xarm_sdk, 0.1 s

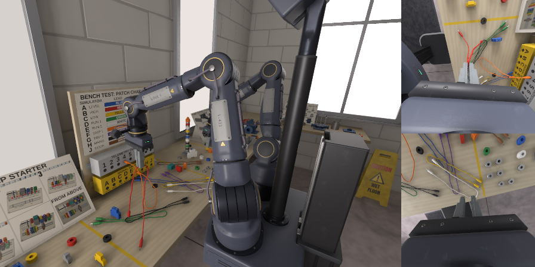R 404 -300 262, 17 -3 -98, -18 -98 0, 14. L 453 165 324, 0 -1 -100, 99 -17 0, 3. Base. Camera -71 631 679, 47 -82 -32, -86 -51 4
right.set_servo_cartesian([403.9, -300.2, 261.6, -179.8, -10.0, -10.2])
right.set_gripper_position(106)
left.set_servo_cartesian([453.0, 165.0, 323.9, 179.9, 0.5, 80.2])
left.set_gripper_position(19)
base.move(0.0, 0.0, 0.0)

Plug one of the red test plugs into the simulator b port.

right.set_servo_cartesian([404.0, -300.5, 261.5, -179.8, -10.0, -10.2])
left.set_servo_cartesian([453.8, 177.5, 329.3, 180.0, 0.3, 80.2])
left.set_gripper_position(0)
base.move(0.2, -0.1, 0.0)
